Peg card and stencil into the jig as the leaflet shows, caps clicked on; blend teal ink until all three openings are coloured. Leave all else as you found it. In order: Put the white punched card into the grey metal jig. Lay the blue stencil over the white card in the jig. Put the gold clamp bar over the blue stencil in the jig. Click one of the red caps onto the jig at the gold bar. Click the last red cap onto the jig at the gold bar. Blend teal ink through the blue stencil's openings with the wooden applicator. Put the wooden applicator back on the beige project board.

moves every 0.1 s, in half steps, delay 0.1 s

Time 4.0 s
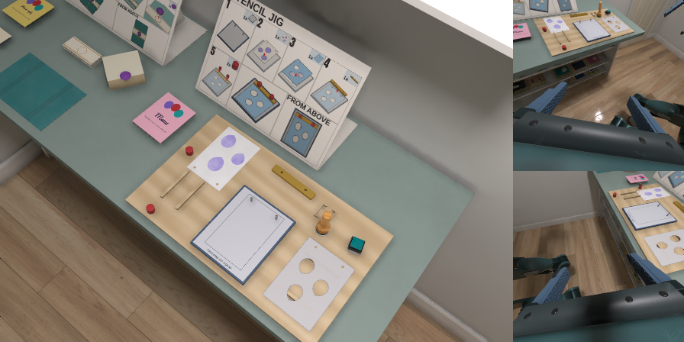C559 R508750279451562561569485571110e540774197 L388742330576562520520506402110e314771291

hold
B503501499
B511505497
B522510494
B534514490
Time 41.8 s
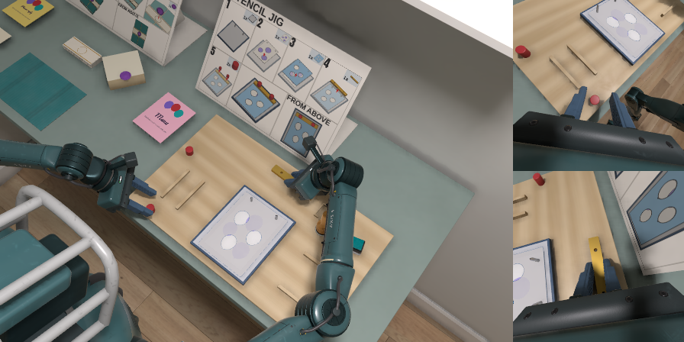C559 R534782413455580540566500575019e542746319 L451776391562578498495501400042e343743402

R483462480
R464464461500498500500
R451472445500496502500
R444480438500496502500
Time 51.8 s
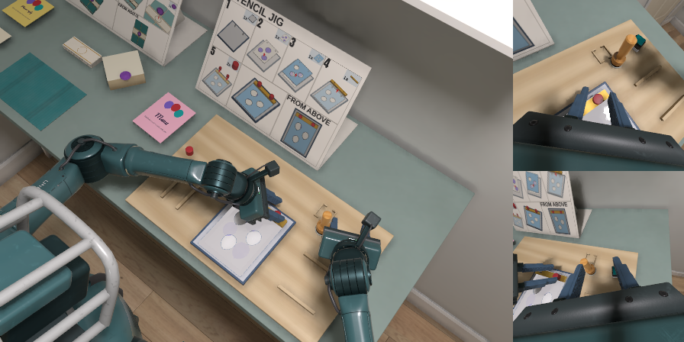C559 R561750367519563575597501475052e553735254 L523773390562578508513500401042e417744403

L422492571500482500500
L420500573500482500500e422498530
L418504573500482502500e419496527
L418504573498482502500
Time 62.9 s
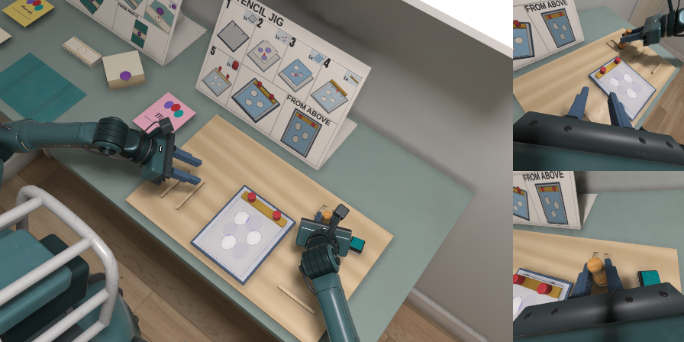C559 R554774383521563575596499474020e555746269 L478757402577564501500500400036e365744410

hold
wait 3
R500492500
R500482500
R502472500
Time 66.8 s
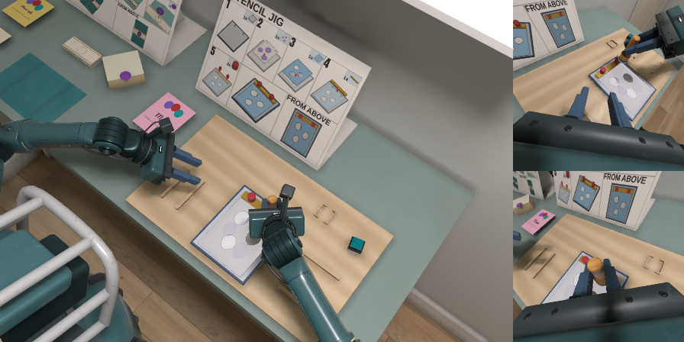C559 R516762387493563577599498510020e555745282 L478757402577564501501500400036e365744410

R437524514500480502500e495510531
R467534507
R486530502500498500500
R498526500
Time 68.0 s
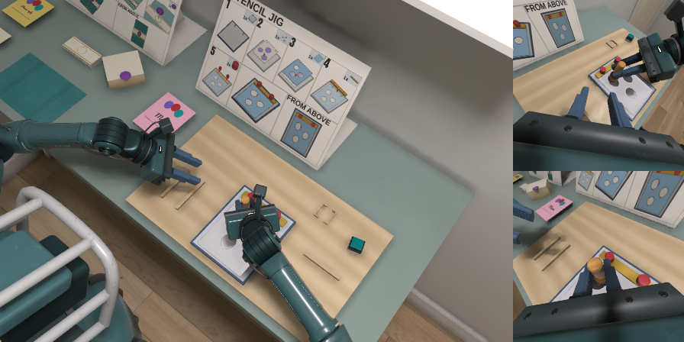C559 R505771393486563576598499519020e553750289 L478757401577564501501500400036e365744410

R471504470
R498504464
R529504481
R535506515
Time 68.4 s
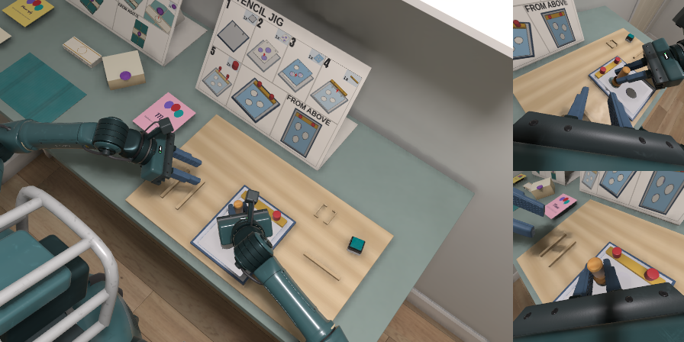C559 R504771387486563576598499519020e554750285 L478757401577564501500500400036e365744410

R518504540
R484504527
R461504498e495504521
R475504469e502494490
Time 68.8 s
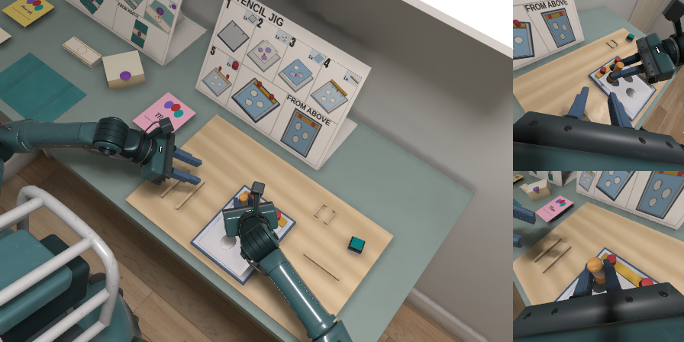C559 R502771392486563576598498519020e553751290 L478757402577564501500500400036e365744410

R506504461e506494463
R531506489e506496471
R536504525e501492504
R510504537
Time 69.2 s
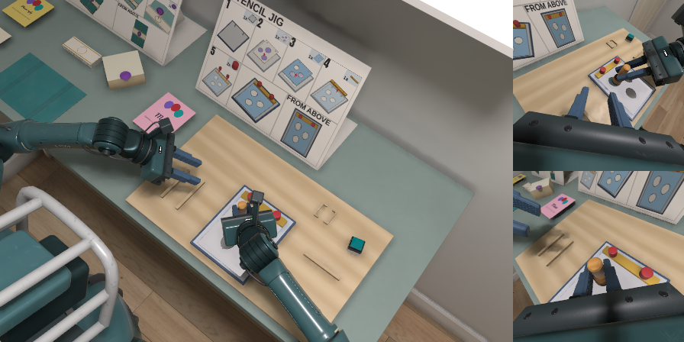C559 R506771390486563576598499519020e554749286 L478757401577564501500500400036e365744410

R476504526
R466504491
R478504461
R511504468
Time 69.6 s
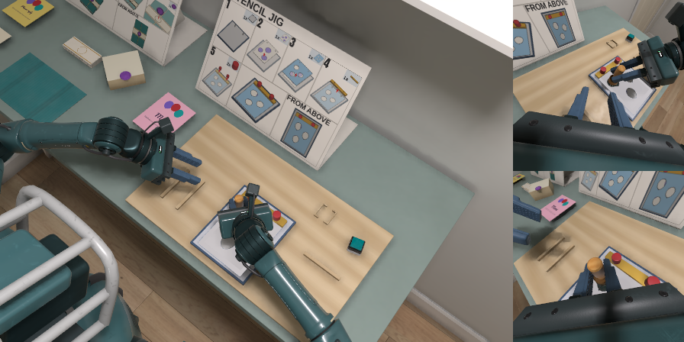C559 R502771389486563577598498519020e553750288 L478757402577564501500500400036e365744410

R536506496
R528506526
R504504540
R474504518
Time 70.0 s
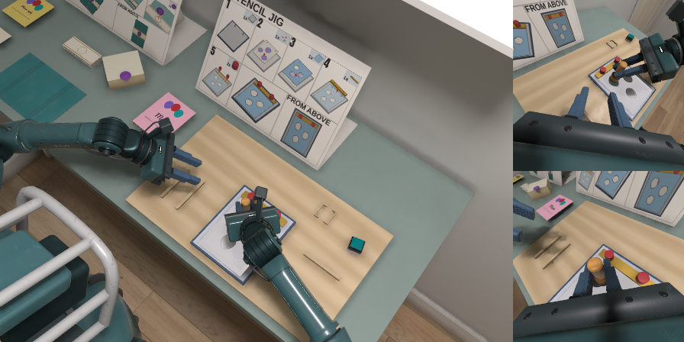C559 R506771392486563576598499519020e553750288 L478757401577564501501500400036e365744410

R463504483
R486504464
R519504469
R533506503
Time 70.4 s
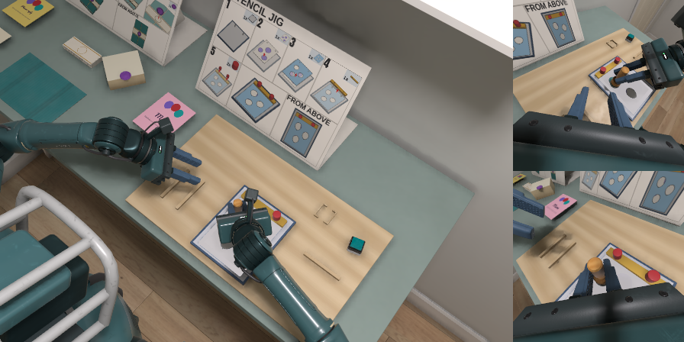C559 R503771387486563576598499519020e554750285 L478757401577564501500500400036e365744410

R528506534e500494514
R497504533
R467504511
R468504479
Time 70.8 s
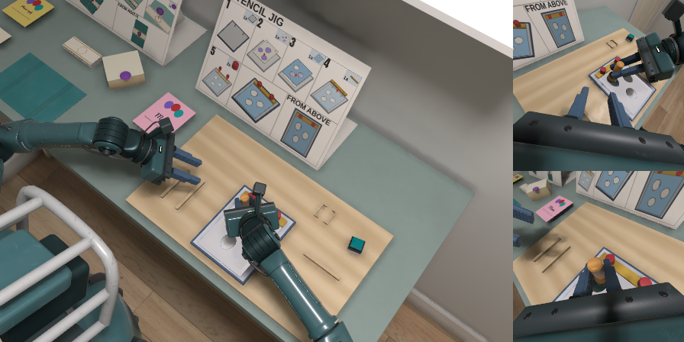C559 R503771392486563576598498519020e553750290 L478757402577564501500500400036e365744410

R490504459
R519504479
R534504509
R529504516
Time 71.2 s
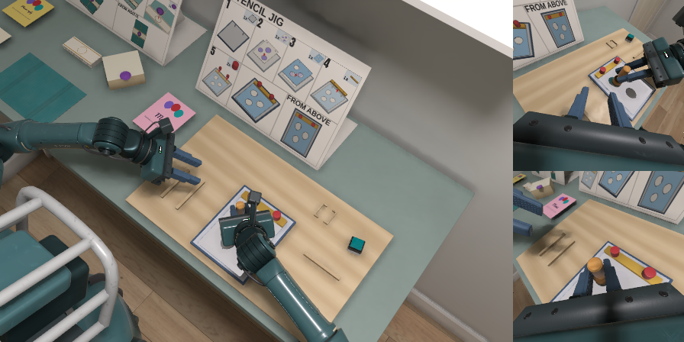C559 R505771389486563576598499520020e554750285 L478757401577564501500500400036e365744410

hold
R504504501
hold
R502502502
R502494500
R502482500
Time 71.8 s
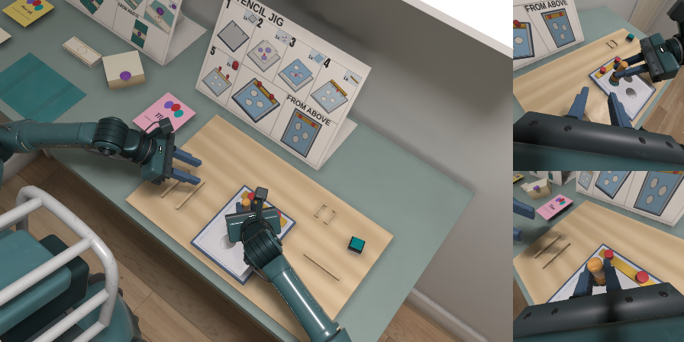C559 R507771389486563576598499519020e554749286 L478757401577564501500500400036e365744410

R500468500
R504462499
R523462494500506500500
R551466488500514500500
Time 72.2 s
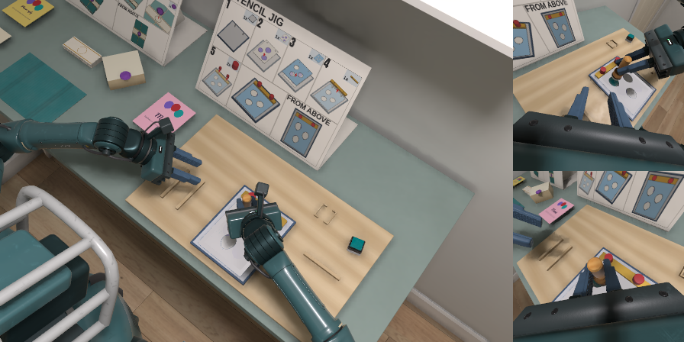C559 R507765389486563576598499519020e555746285 L478757402577564501500500400036e365744410

R574478482500522500500e508476458
R592494478500526500500
R598500477500528500500
R600500476500528500500
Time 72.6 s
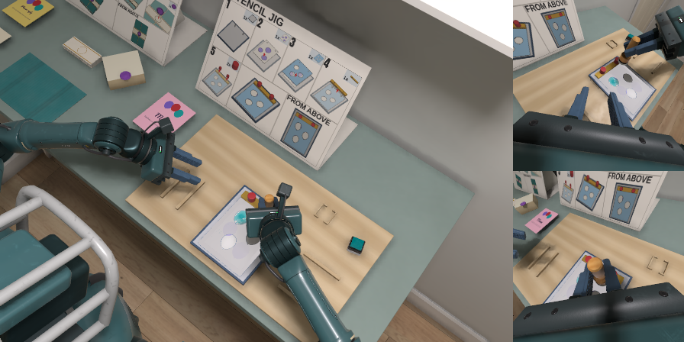C559 R524761385499563577600499502020e556742275 L478757402577564501500500400036e365744410

R600500476500528500500
R597500475500528500500
R597500475500528500500
R597500475500526500500
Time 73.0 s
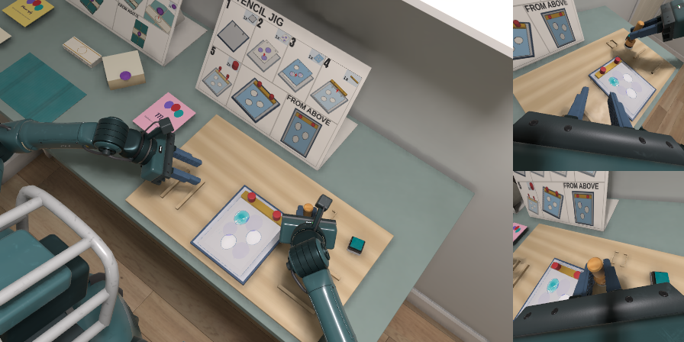C559 R546761379515563576598499481020e555741266 L478757402577564501500500400036e365744410

R597502475500526500500
R595502473500528500500
R581510477500524498500
R560522485500518498500
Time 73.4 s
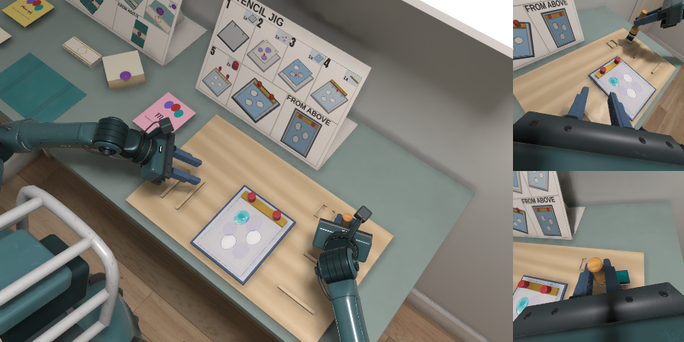C559 R567761374530563572592500462020e555740261 L478757402577564501500500400036e365744410

R533528491
R512524496e499498494
R502524500e500498498
R498524500
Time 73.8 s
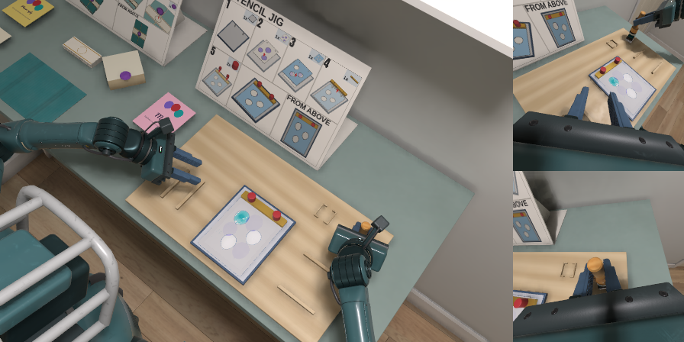C559 R573767372534563570590499457020e554740259 L478757402577564501500500400036e365744410

R498516500
R498508498
hold
hold
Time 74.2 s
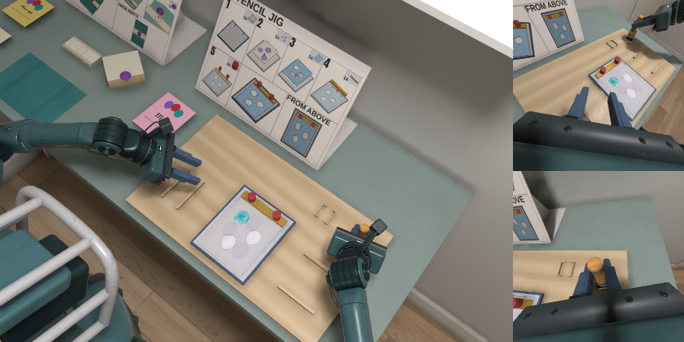C559 R573768372535562570590499457020e554740259 L478757402577564501500500400036e365744410

hold
hold
hold
R500496500
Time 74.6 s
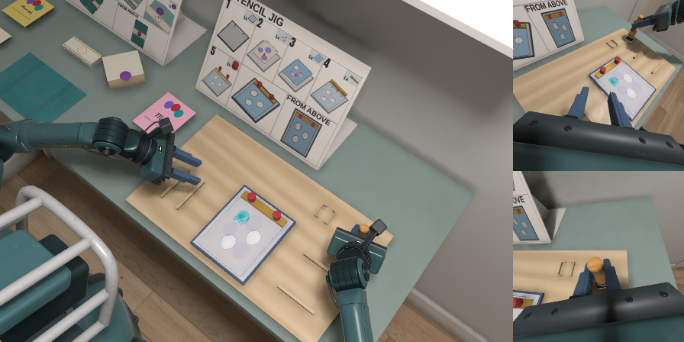C559 R573768372535562570590499457020e554740259 L478757401577564501500500400036e365744410

R498484500
R486476502500496500500
R466480505500490500500
R438492508500482500500
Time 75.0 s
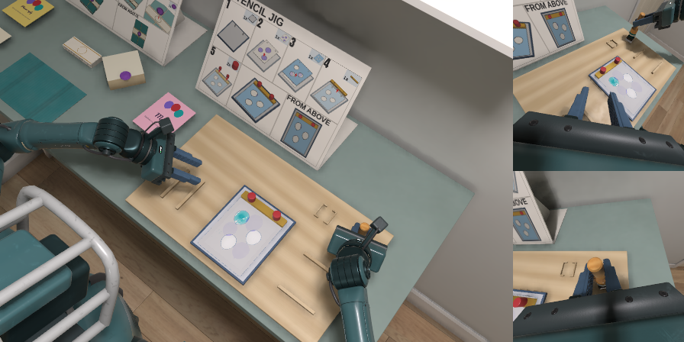C559 R571765372533563570591499459020e554739259 L478757402577564501500500400036e365744410

R414502509500472502500
R402504507500468500500
R400504507500468500500
R400506509500470500500
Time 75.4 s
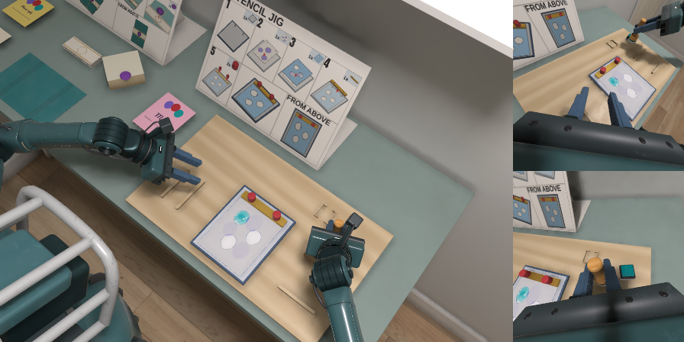C559 R552765374518563575597498478020e554740260 L478757402577564501500500400036e365744410

R400506509500470502500
R402506507500468502500e503500520
R402504507500468500500
R402504507500470500500
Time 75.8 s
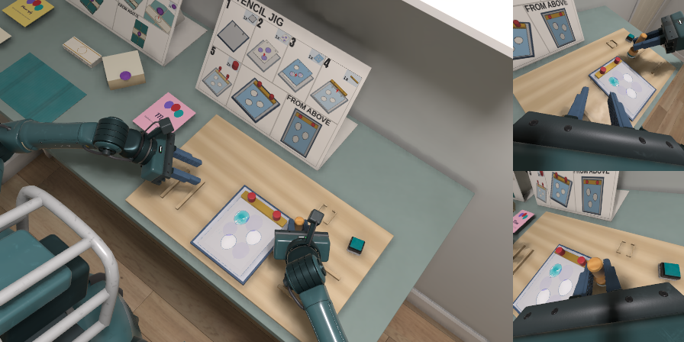C559 R531767376500563578600499501020e555741264 L478757402577564501500500400036e365744410

R408506506500472500500
R438510504500480500500
R470516501500490500500
R490522500
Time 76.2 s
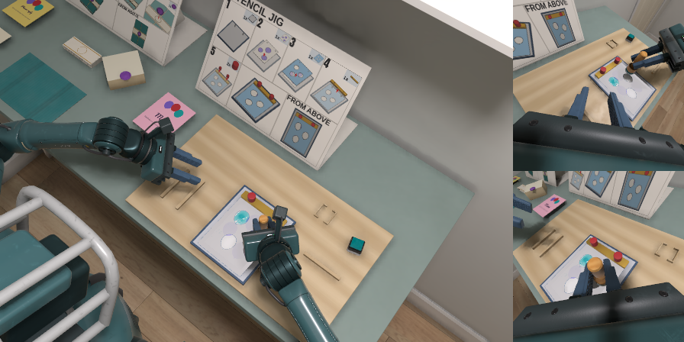C559 R514768377487563576598498518020e555744269 L478757402577564501500500400036e365744410

R496522503
R488514516
R477504522
R471504496
